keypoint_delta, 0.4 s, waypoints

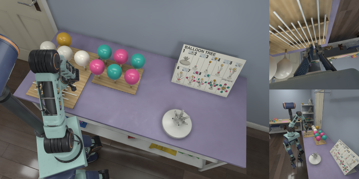R -487 1116 644, -66 73 18, -24 2 -97, 10. Base. Camera 1225, 4 87 49, 100 -5 0

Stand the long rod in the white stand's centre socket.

R396531538506502505503501506
